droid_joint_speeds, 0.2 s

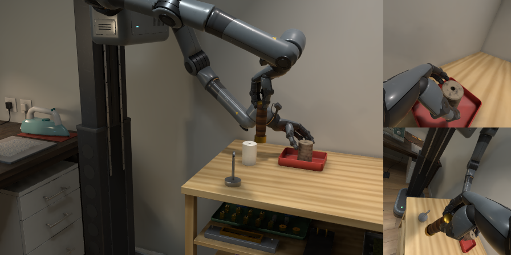R joints 82 19 -113 27 -27 91 46, 582 -38 305, -1 0 -100, -83 56 0, 20, tips 18 30 123, 25 64 125, 6 68 124, -14 61 121. L joints 9 20 -24 54 -50 -32 158, 618 333 77, 66 -23 -72, -32 -95 0, 77, tips 17 0 123, 28 -93 125, 6 -95 125, -16 -89 121. Torso joints 913. Base. Camera 1064 -1260 601, -50 82 -28, 86 52 0

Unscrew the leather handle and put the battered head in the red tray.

[0.02, 0.04, 0.01, 0.08, -0.01, -0.03, 0.02, 0.95, 0.000, 0.000, 0.000, 0.000, 0.000, 0.000, 0.000, 0.000, 0.000, 0.000, 0.000, 0.000, -0.58, 0.29, 0.04, 1.25, 0.64, -0.42, -0.74, 0.19, 0.000, -0.007, -0.001, 0.000, 0.008, -0.001, 0.000, 0.013, 0.000, 0.000, 0.000, 0.000, -0.002, 0.000, 0.000, 0.00]
